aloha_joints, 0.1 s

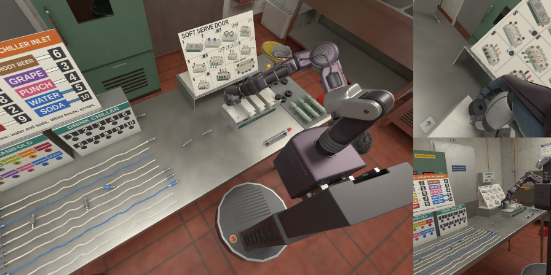R joints 118 3 -129 102 67 -39 90, 501 97 930, 0 0 -100, 91 42 0, 25, tips 12 19 104, 20 57 105, 6 57 106, -9 36 47, -18 35 43. Torso joints 618. Base. Camera -108 435 1703, 48 -18 -86, -29 -96 4
[2.063, 0.060, -2.253, 1.775, 1.167, -0.688, 1.575, 0.31, 0.012, 0.019, 0.104, 0.020, 0.057, 0.105, 0.006, 0.057, 0.106, -0.009, 0.036, 0.047, -0.018, 0.035, 0.043, 0.618, 0.000, 0.000, 0.000]

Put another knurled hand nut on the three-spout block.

[1.984, 0.093, -2.144, 1.776, 1.137, -0.869, 1.619, 0.14, 0.012, 0.019, 0.104, 0.020, 0.057, 0.105, 0.006, 0.057, 0.106, -0.009, 0.036, 0.047, -0.018, 0.035, 0.043, 0.618, 0.000, 0.000, 0.000]
